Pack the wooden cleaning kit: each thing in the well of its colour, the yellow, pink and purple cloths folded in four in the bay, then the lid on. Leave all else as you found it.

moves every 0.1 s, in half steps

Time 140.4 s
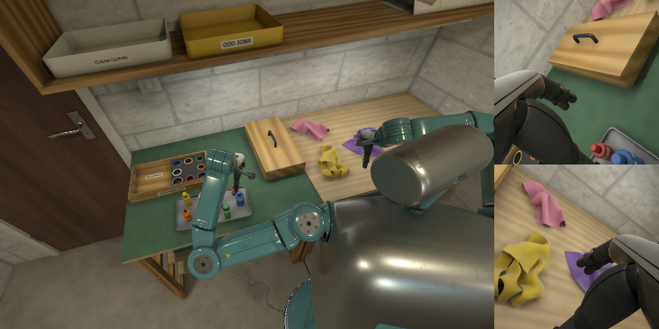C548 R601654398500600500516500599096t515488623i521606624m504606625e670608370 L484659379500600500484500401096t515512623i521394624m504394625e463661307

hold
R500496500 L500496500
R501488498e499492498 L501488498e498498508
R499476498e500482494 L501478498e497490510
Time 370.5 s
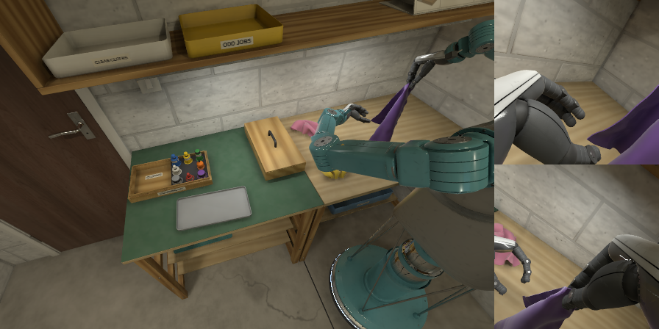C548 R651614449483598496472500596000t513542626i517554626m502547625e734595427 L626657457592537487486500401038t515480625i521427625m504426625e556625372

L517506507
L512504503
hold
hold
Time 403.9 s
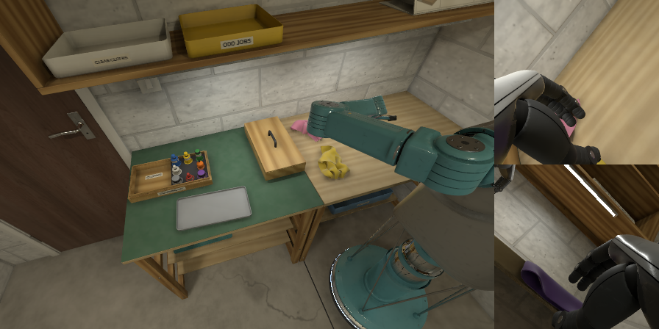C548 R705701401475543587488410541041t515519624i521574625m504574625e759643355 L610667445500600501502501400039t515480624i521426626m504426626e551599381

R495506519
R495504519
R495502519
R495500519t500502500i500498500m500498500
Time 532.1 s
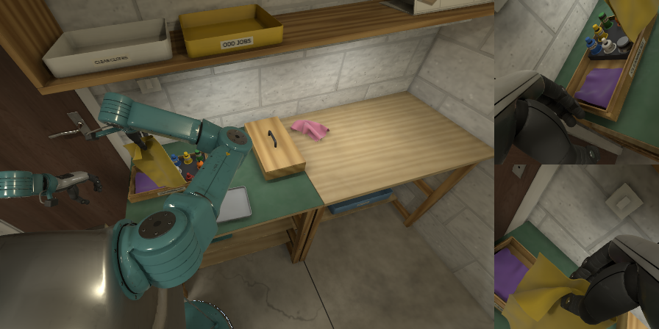C548 R408618381500600500471500596000t516540623i521555625m505554623e482601356 L352655360501600500469501405038t515480624i521426625m504427625e293570300

B501530501
B501526500
B500522500
B500518500
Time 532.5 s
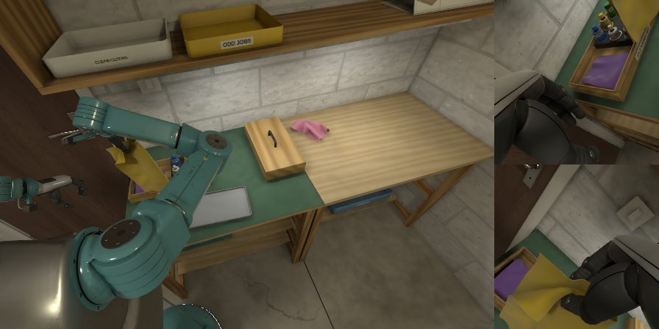C548 R397618378500600500470500596000t516540623i521555625m505554623e471601352 L340655357501600500469501405038t515480624i521426625m504427625e282570297

B500513500
B500509500
B500505500
hold
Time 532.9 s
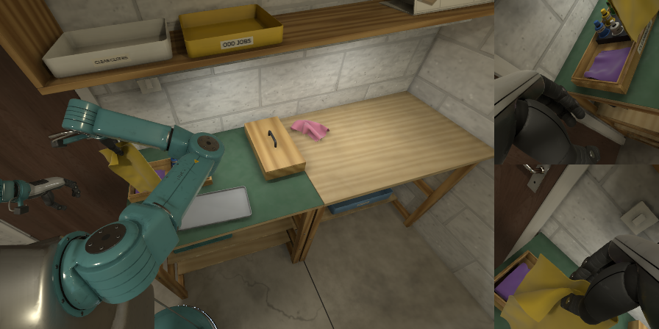C548 R392618377500600500470500596000t516540623i521555625m505554623e466601351 L336655356501600500469501405038t515480624i521426625m504427625e277570296

hold
hold
hold
hold
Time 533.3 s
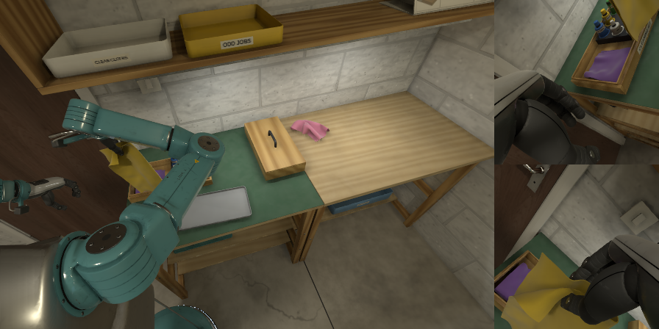C548 R393618377499600500470500596000t516540623i521555625m505554623e467601351 L336655356501600500469501405038t515480624i521426625m504427625e278570296

hold
hold
hold
hold
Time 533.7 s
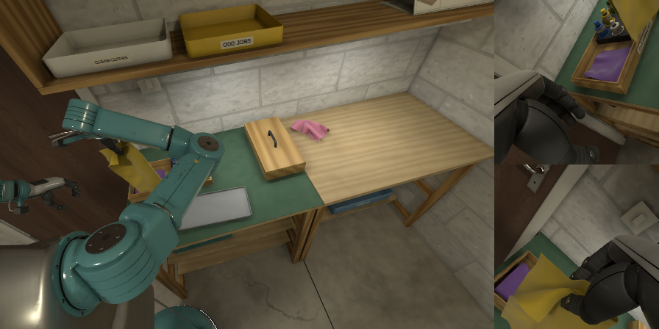C548 R393618377499600500470500596000t516540623i521555625m505554623e467601351 L336655356501600500469501405038t515480624i521426625m504427625e277570296

hold
hold
hold
hold
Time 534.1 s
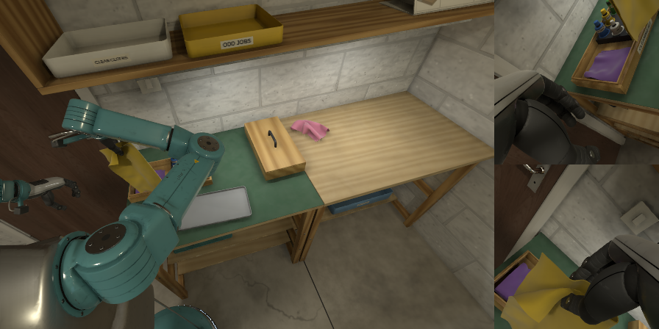C548 R393618377499600500470500596000t516540623i521555625m505554623e467601351 L336655356501600500469501405038t515480624i521426625m504427625e277570296

hold
hold
hold
hold
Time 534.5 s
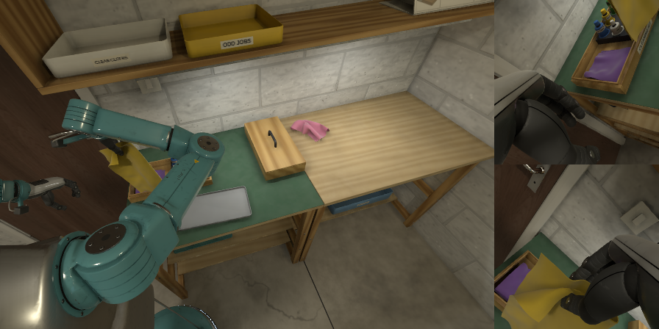C548 R393618377499600500470500596000t516540623i521555625m505554623e467601351 L336655356501600500469501405038t515480624i521426625m504427625e277570296

hold
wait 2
R499500502
R498502506
R495504509501498502500
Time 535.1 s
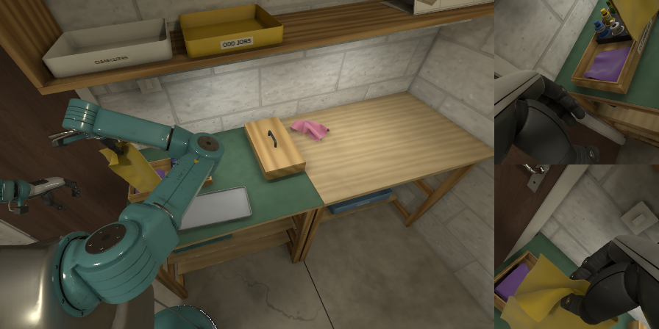C548 R392618378499600500470500596000t516540623i521555625m505554623e466601351 L336655356501600500469501405038t515480624i521426625m504427625e277570296

R494504515503496503500
R492506521505496503500
R489508526505496505500
R487510532506494508500
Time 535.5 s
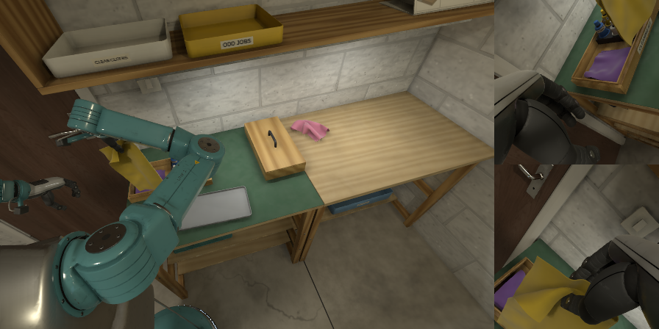C548 R390619382497600503468496595000t516540623i521555625m505554623e467602351 L336655356501600500469501405038t515480624i521426625m504427625e277570296

R484510535506492508500
R483510539508492508500
R483512541508492508500
R482514543508492508500t502519492
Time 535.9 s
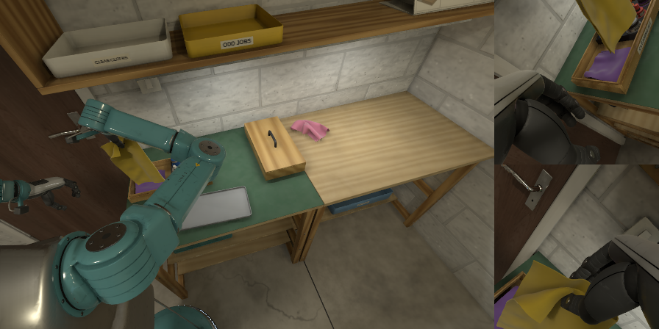C548 R387622390490599507463490592000t516540623i521555625m505554623e467605350 L336655356501600500469501405038t515480624i521426625m504427625e277570296

R482514543508490508500
R482512543510490509500
R482512543510492511500m500495498
R482512543508492510500
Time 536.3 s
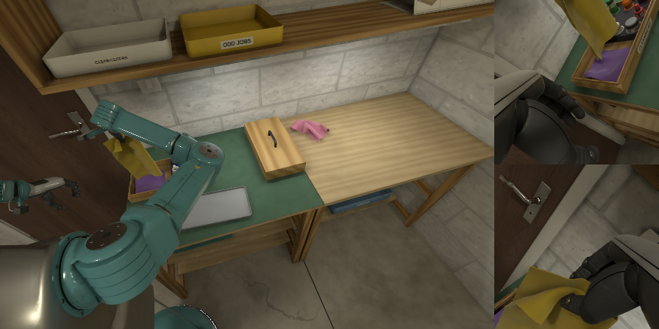C548 R382624400483598512457482589000t516541623i521555625m505553623e466607350 L336655356501600500469501405038t515480624i521426625m504427625e277570296

R482512543508492508500
R482514543508492508500t502519492i499486494
R484514543508492508500
R485512540508492508500
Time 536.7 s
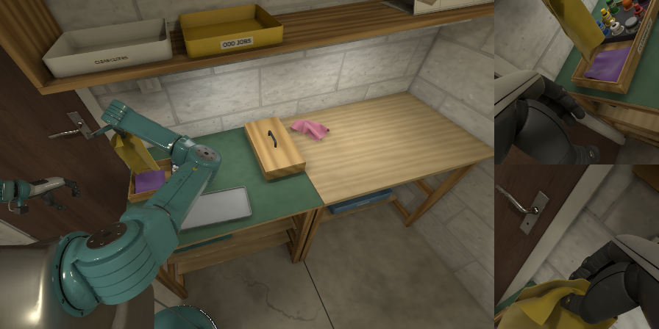C548 R378627409476596516453474585000t516541623i521555625m504553623e463609349 L336655356501600500469501405038t515480624i521426625m504427625e277570296

R486510536508492508500e491502502
R487508532506494508500e491500502
R489506526507496506500
R490506520505496503500
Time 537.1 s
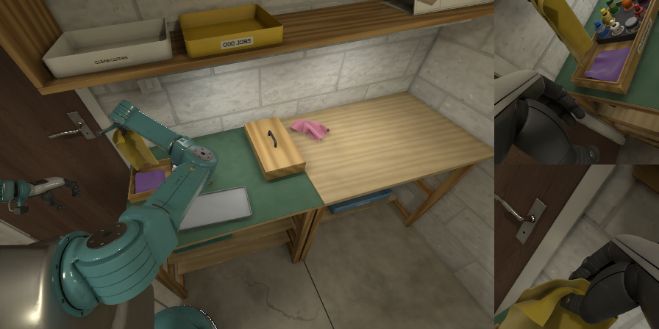C548 R375629416471594519451468581000t516541623i521555625m504553623e461610350 L336655356501600500469501405038t515480624i521426625m504427625e277570296

R494506515503498503500
R495502509501498502500
hold
R499500502
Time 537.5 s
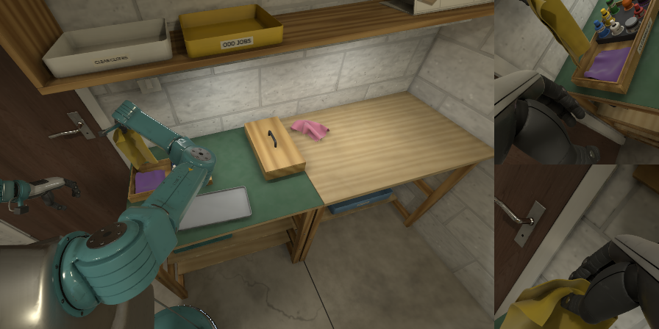C548 R374630419469593520450466580000t516541623i521555625m504553623e460610350 L336655356501600500469501405038t515480624i521426625m504427625e277570296

hold
hold
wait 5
R501504498
R501508498
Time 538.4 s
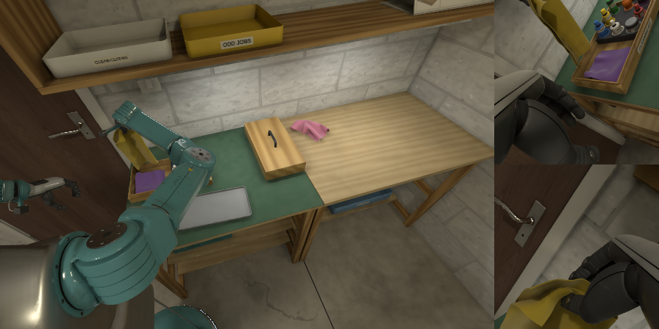C548 R374630419469593520450466580000t516541623i521555625m504553623e460610350 L336655356501600500469501405038t515480624i521426625m504427625e277570296

R501512498
R501516496
R503520495
R504522493
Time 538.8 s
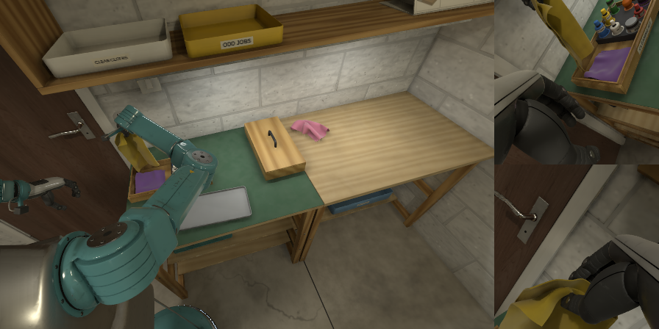C548 R374634418469593520450466580000t516541623i521555625m504553623e461612349 L336655356501600500469501405038t515480624i521426625m504427625e277570296

R505524491
R506524487497502497500
R507520483495502497500
R505518481493502496500
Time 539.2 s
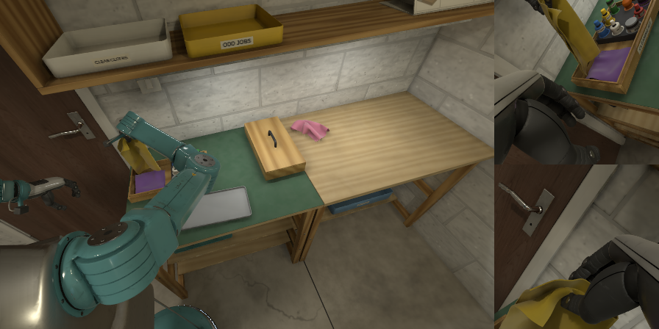C548 R376639415471594518450469581000t516541623i521555625m504553623e462615348 L336655356501600500469501405038t515480624i521426625m504427625e277570296

R506518479491502495500
R506518477491502495500
R506518477493502496500
R506518477493502496500
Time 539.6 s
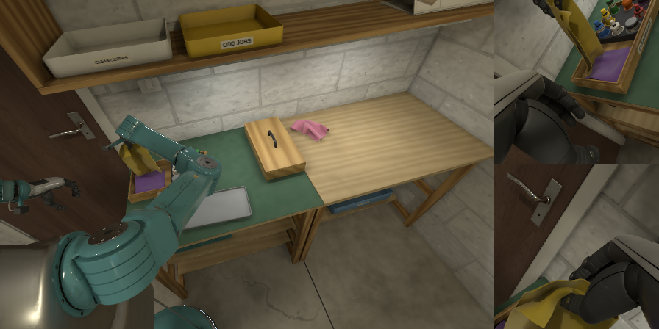C548 R377643410474596513451475583000t516541623i521555625m504553623e464616347 L336655356501600500469501405038t515480624i521426625m504427625e277570296

R507520475491504494500
R507522475491504494500
R508522477493504496500
R508524477493504496500
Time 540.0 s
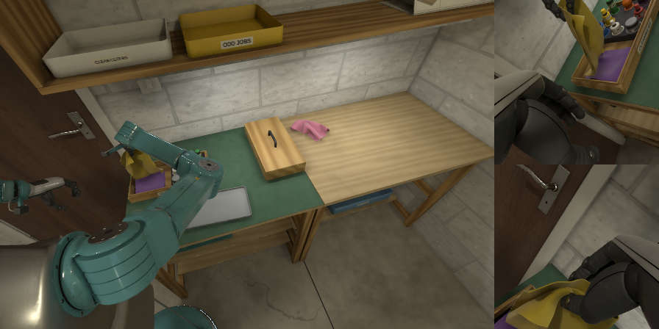C548 R379648404478597508452482586000t516541623i521555625m504553623e465618346 L336655356501600500469501405038t515480624i521426625m504427625e277570296

R506526477493504496500
R505528474493504496500
R506526477493504496500e507504496
R506526477493504496500
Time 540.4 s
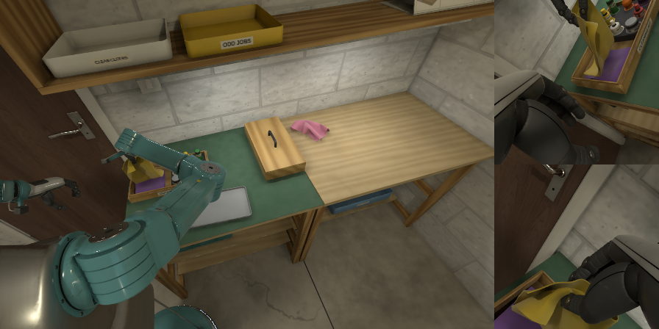C548 R380653399481598504455488588000t516541623i521555625m504553623e466620344 L336655356501600500469501405038t515480624i521426625m504427625e277570296

R506528477493504496500
R507528475493504496500
R507526475495504497500
R508528477495504497500
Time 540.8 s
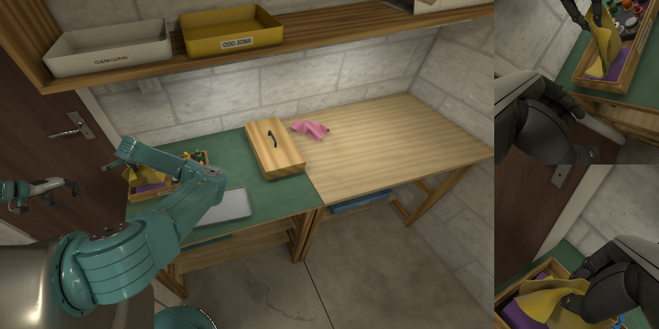C548 R382659393484599500457493590000t516541623i521555625m504553623e467622343 L336655356501600500469501405038t515480624i521426625m504427625e277570296

R508528477493504496500
R506524479493504496500
R505522481495504497500
R504516485497502497500
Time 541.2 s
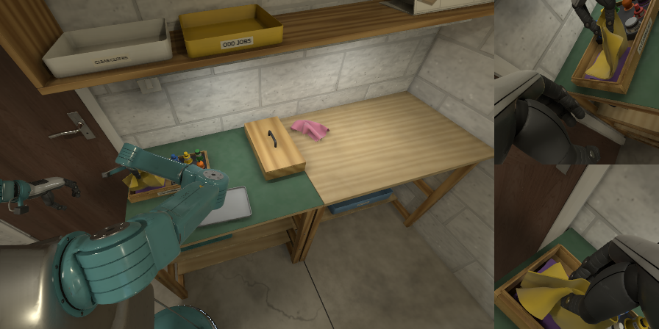C548 R384665389486599496460498592000t516541623i521555625m504553623e468624341 L336655356501600500469501405038t515480624i521426625m504427625e277570296

R503512488497502497500
R502508492
R499504496
R500502500
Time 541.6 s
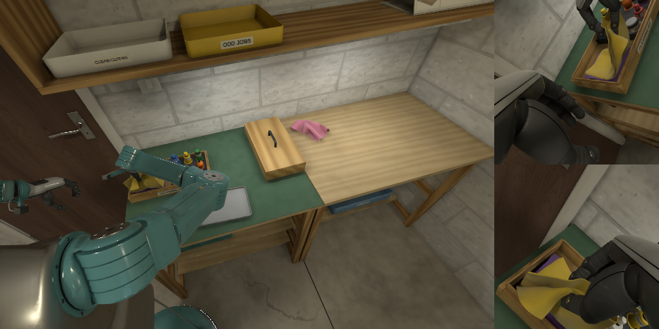C548 R384666387487599495460500592000t516541623i521555625m504553623e468625340 L336655356501600500469501405038t515480624i521426625m504427625e277570296

hold
R500500500
hold
R500500500
R499504504500502500500
R497510510
R495516517501504498500
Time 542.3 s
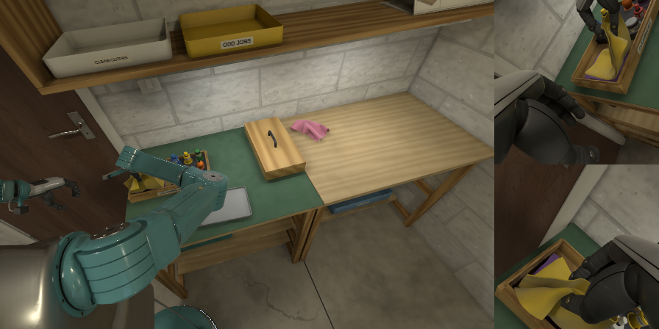C548 R384667388487599495461500592000t516541623i521555625m504553623e467625340 L336655356501600500469501405038t515480624i521426625m504427625e277570296

R494520521501506498500
R494520523501506498500
R494520523501504498500
R494520523501504498500
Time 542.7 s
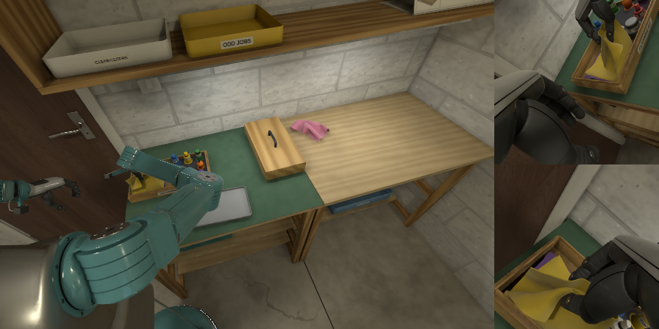C548 R382671393489599496465500594000t516541623i521555625m504553623e463626341 L336655356501600500469501405038t515480624i521426625m504427625e277570296

R494522521501504498500
R494520521501504498500
R496518522501506496500
R497518520
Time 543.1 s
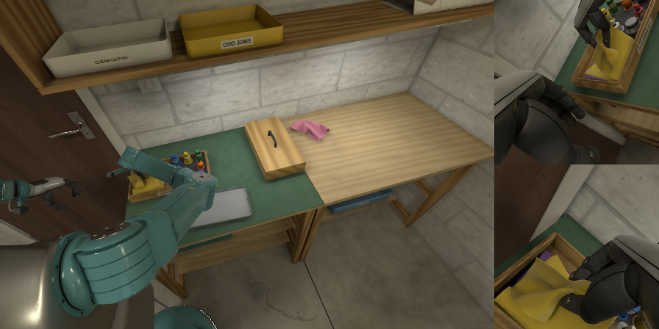C548 R381676398491599496468501595000t516541623i521555625m504553623e458627342 L336655356501600500469501405038t515480624i521426625m504427625e277570296

R495518519499504498500
R495516519499504496500
R497516520499504496500
R497516520499504498500
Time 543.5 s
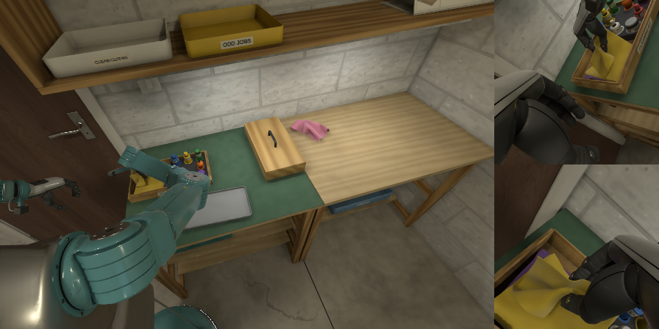C548 R380680402493600495471503596000t516541623i521555625m504553623e453627342 L336655356501600500469501405038t515480624i521426625m504427625e277570296

R497516520499504498500
R497516520499504496500
R497516520499504496500
R496510514499502498500
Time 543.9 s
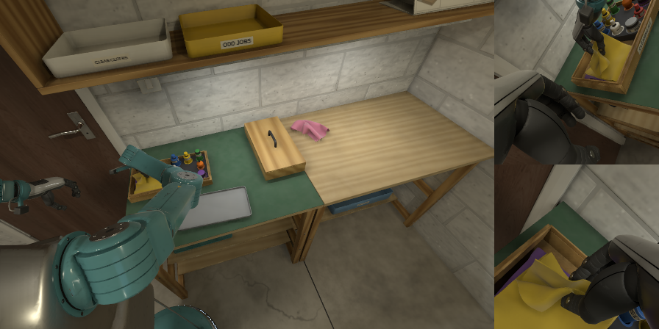C548 R380683406496600494474505596000t516541623i521555625m504553623e448626343 L336655356501600500469501405038t515480624i521426625m504427625e277570296

R498506508
hold
hold
hold
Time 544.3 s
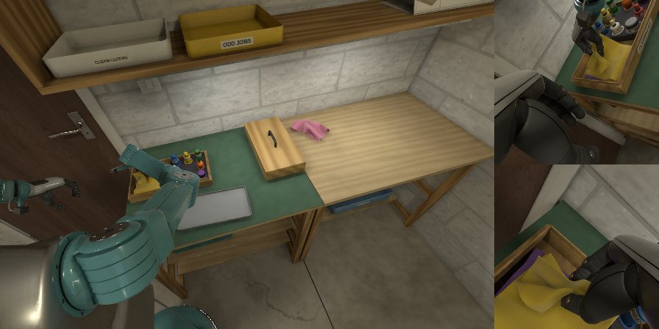C548 R379684407496600494474505596000t516541623i521555625m504553623e446626343 L336655356501600500469501405038t515480624i521426625m504427625e277570296

hold
R501504502501502498500
R501510504
R498514506501502498500
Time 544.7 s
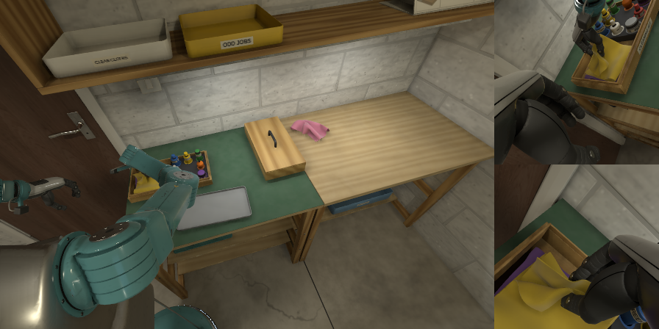C548 R380685408497600494475505597000t516541623i521555625m504553623e446626343 L336655356501600500469501405038t515480624i521426625m504427625e277570296

R498516508501502496500
R499518510501504496500
R500518508501504496500
R500514506
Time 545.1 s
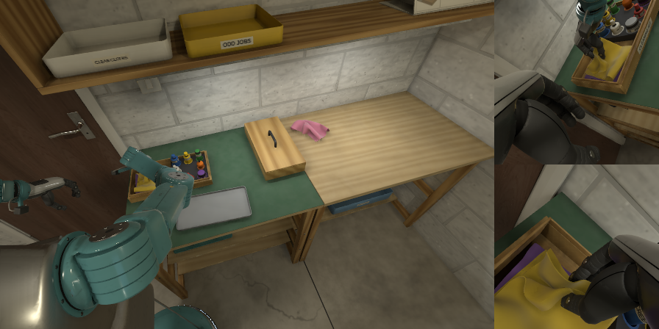C548 R380689410499600494477505597000t516541623i521555625m504553623e442627343 L336655356501600500469501405038t515480624i521426625m504427625e277570296

R499506504t502519492
R499502502
hold
hold
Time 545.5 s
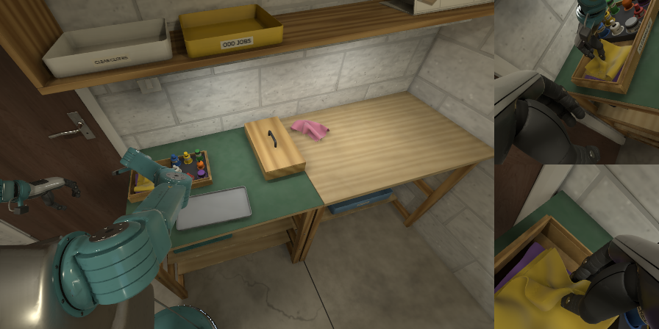C548 R379690410499600495477505597000t516541623i521555625m504553623e441627343 L336655356501600500469501405038t515480624i521426625m504427625e277570296

hold
R500502500
hold
R500504500
hold
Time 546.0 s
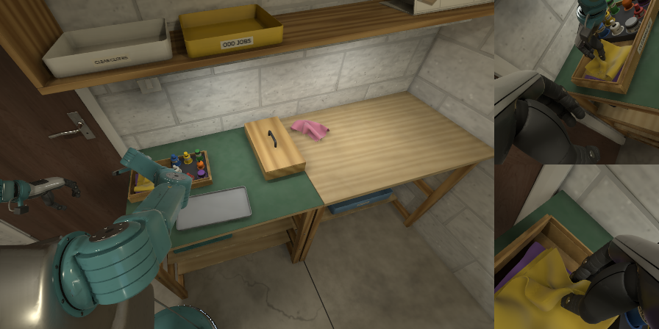C548 R380690410499600495477505597000t516541623i521555625m504553623e441627343 L336655356501600500469501405038t515480624i521426625m504427625e277570296

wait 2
R500502500
hold
R500502500
R500502500
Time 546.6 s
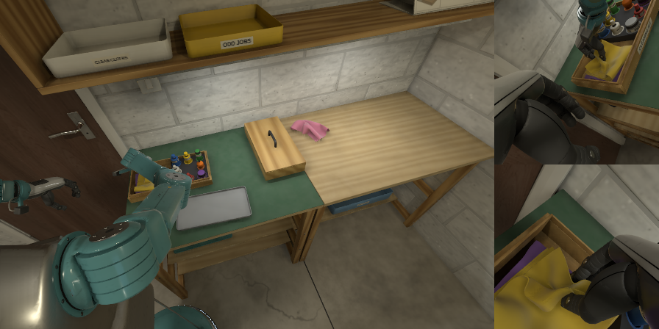C548 R380691410500600495477505597000t516541623i521555625m504553623e440627343 L336655356501600500469501405038t515480624i521426625m504427625e277570296

hold
R500502500
hold
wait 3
Rt502517493i499488495m500497499
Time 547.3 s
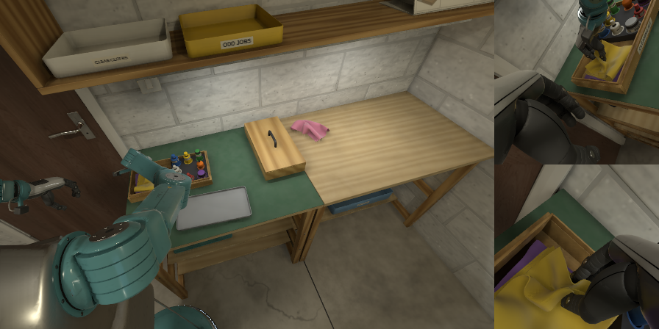C548 R380691410500600495477505597000t516541623i521555625m504553623e440627342 L336655356501600500469501405038t515480624i521426625m504427625e277570296

R500498500501502498500t500507497i499495498m500501500
R499498502t499496500i499503500m500506501
R499498504500502500500t499492501i500506500m500508501
R499498504500502500500t499490502i500507501m500507502
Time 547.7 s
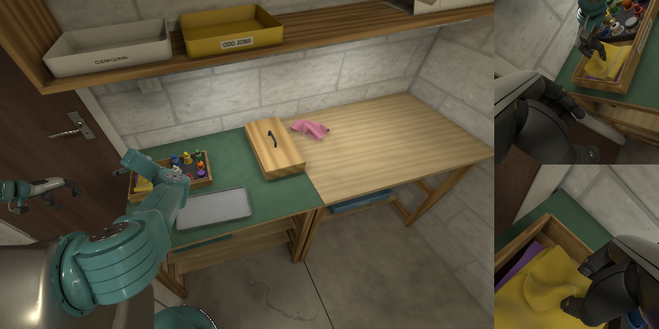C548 R379691411500600495479505598008t515536623i521559625m504559625e439627343 L336655356501600500469501405038t515480624i521426625m504427625e277570296

R499496504501502498500t500493502i500505501m500504501
R499496504501504498500t500497501i500502501
hold
R499498502t500501500i500499500m500499500
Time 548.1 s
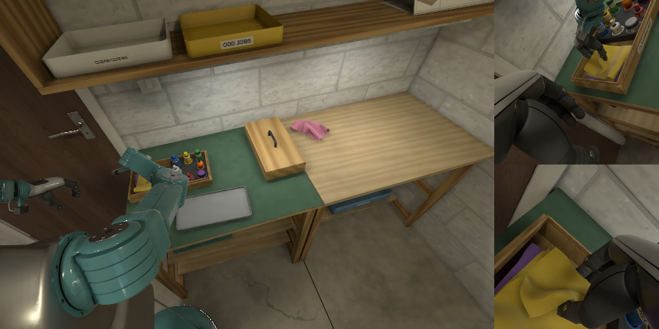C548 R379690411501600495481505598016t515532625i521562626m504562625e438626343 L336655356501600500469501405038t515480624i521426625m504427625e277570296

hold
hold
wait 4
R498500501504498499500t500495500i500505500m500505500
R495498503508496500500
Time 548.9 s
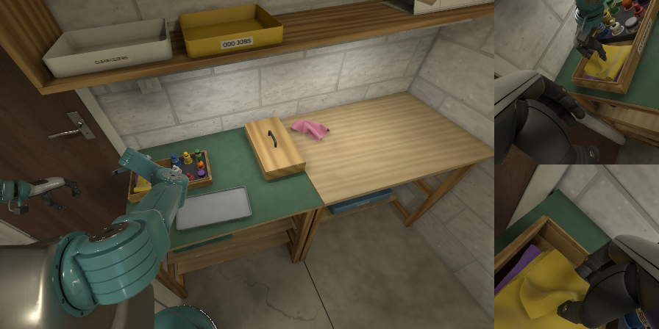C548 R379690412501600497480503598018t515530625i521563626m504563625e438626343 L336655356501600500469501405038t515480624i521426625m504427625e277570296

R491498502512492503500
R489498503515490504500
R489498503519488505500
R489498503519488505500t500499500i500501500m500502500
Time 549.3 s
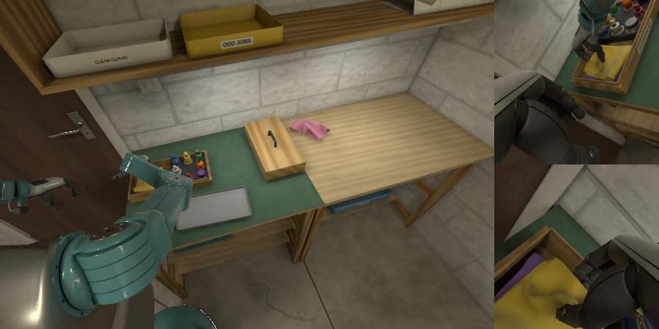C548 R376689413498600509472490596024t515527625i521566626m504566625e441628342 L336655356501600500469501405038t515480624i521426625m504427625e277570296

R487496503517488505500t500497500i500503500m500503500
R486496505517488507500m500503500
R486496505515486506500
R484496506515486506500
